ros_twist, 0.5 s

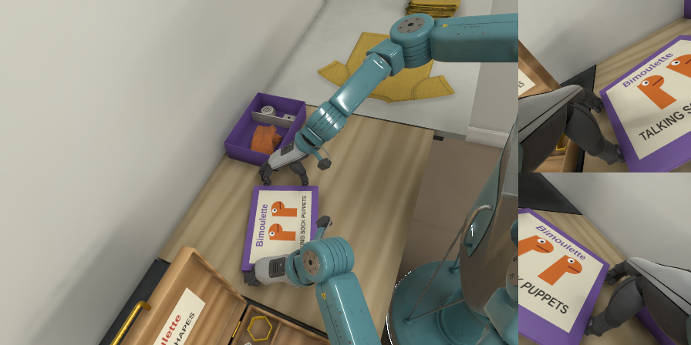R 570 51 799, -5 13 -99, 94 33 -1, 84, tips 14 -3 124, 21 97 125, 4 97 125. L 471 283 799, 5 -12 -99, -89 -45 1, 84, tips 13 3 124, 21 -96 126, 4 -96 125. Base. Camera 266 492 1544, 41 -47 -78, -86 -49 -16

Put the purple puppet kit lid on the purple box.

right_twist: {linear: {x: 0.001, y: -0.005, z: 0.097}, angular: {x: 0.00, y: 0.00, z: 0.00}}
right_gripper: {position: 0.084}
right_thumb: {thumb_x: 0.003, thumb_y: 0.001, thumb_z: 0.000}
right_index: {index_x: 0.000, index_y: 0.000, index_z: 0.002}
right_middle: {middle_x: 0.000, middle_y: 0.000, middle_z: 0.000}
left_twist: {linear: {x: 0.004, y: -0.006, z: 0.097}, angular: {x: -0.01, y: -0.01, z: 0.00}}
left_gripper: {position: 0.084}
left_thumb: {thumb_x: 0.005, thumb_y: -0.001, thumb_z: 0.001}
left_index: {index_x: 0.000, index_y: -0.001, index_z: -0.002}
left_middle: {middle_x: 0.000, middle_y: 0.000, middle_z: 0.000}
cmd_vel: {linear: {x: 0.000, y: 0.000}, angular: {z: 0.000}}
